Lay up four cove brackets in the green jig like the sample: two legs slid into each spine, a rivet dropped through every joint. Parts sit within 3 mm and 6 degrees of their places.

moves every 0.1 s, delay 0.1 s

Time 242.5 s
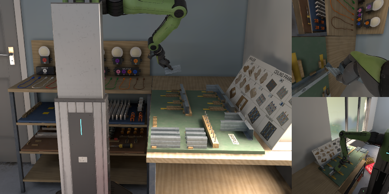C516 R540607756576564494478535591000t516539624i524550625m507551624r490543556e543513700

hold
hold
hold
hold
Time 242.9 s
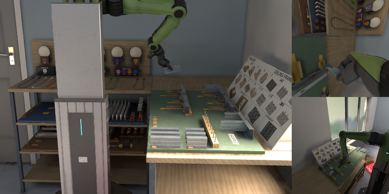C516 R540608757576564494478535591000t516539624i524550625m507551624r490543556e543513701

hold
R507504500501502501500 B500500500
R517508500502505501500t505521491i496490496m499493497
R528513498502508502500
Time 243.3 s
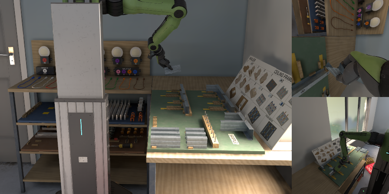C516 R541608757576564494479534591000t516539624i524550625m507551624r490543556e543514700

R536516496503510503500
R541517494504511504500
R542516491504511504500
R543514488504511503500
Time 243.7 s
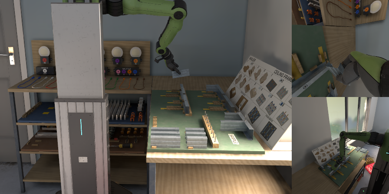C516 R555615755572568486490529595000t516539624i523551626m507551625r490543556e543515697

R543512486504511503500
R542511483504511503500
R541509481504511503500
R539507480504511502500
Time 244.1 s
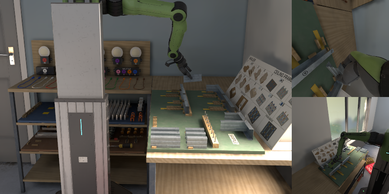C516 R574621748566572479505524597000t516539624i523551626m507551625r490543556e543518694

R536505479504510502500
R528503482503508502500
R519502486502506501500
R510500493
